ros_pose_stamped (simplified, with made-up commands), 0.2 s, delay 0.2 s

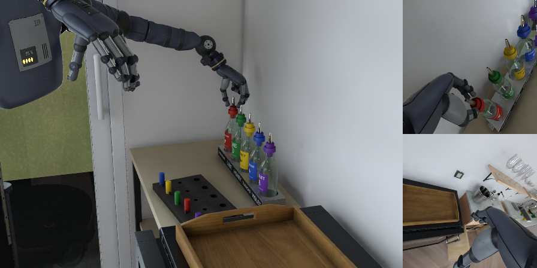R 456 -255 566, 0 0 -100, 100 0 0, 96, tips 15 -12 123, 21 106 124, 4 106 125, -13 107 122, -28 104 102. L 385 721 214, 0 0 -100, -98 -17 0, 24, tips 15 -26 124, 24 -63 126, 6 -65 125, -10 -43 56, -22 -42 51. Base. Camera 939 -1048 819, -33 87 -36, 93 36 0
right_pose: {position: {x: 0.4562, y: -0.2547, z: 0.5657}, orientation: {x: 0.707, y: 0.707, z: 0.000, w: 0.000}}
right_gripper: {position: 0.0960}
right_thumb: {thumb_x: 0.0149, thumb_y: -0.0120, thumb_z: 0.1231}
right_index: {index_x: 0.0211, index_y: 0.1056, index_z: 0.1242}
right_middle: {middle_x: 0.0040, middle_y: 0.1063, middle_z: 0.1253}
right_ring: {ring_x: -0.0125, ring_y: 0.1067, ring_z: 0.1216}
right_little: {little_x: -0.0281, little_y: 0.1043, little_z: 0.1022}
left_pose: {position: {x: 0.3847, y: 0.7205, z: 0.2137}, orientation: {x: 0.766, y: -0.643, z: -0.001, w: 0.000}}
left_gripper: {position: 0.0235}
left_thumb: {thumb_x: 0.0148, thumb_y: -0.0257, thumb_z: 0.1241}
left_index: {index_x: 0.0242, index_y: -0.0633, index_z: 0.1256}
left_middle: {middle_x: 0.0061, middle_y: -0.0651, middle_z: 0.1253}
left_ring: {ring_x: -0.0099, ring_y: -0.0426, ring_z: 0.0558}
left_little: {little_x: -0.0219, little_y: -0.0417, little_z: 0.0509}
base: {forward: 0.0000, left: 0.0000, turn_left: 0.000}

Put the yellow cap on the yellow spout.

right_pose: {position: {x: 0.4559, y: -0.2552, z: 0.5654}, orientation: {x: 0.707, y: 0.707, z: 0.000, w: 0.000}}
left_pose: {position: {x: 0.3838, y: 0.7207, z: 0.2858}, orientation: {x: 0.766, y: -0.643, z: -0.001, w: 0.001}}
left_gripper: {position: 0.0305}
left_thumb: {thumb_x: 0.0149, thumb_y: -0.0233, thumb_z: 0.1241}
left_index: {index_x: 0.0242, index_y: -0.0694, index_z: 0.1256}
left_middle: {middle_x: 0.0061, middle_y: -0.0696, middle_z: 0.1253}
left_ring: {ring_x: -0.0099, ring_y: -0.0409, ring_z: 0.0628}
left_little: {little_x: -0.0210, little_y: -0.0398, little_z: 0.0570}
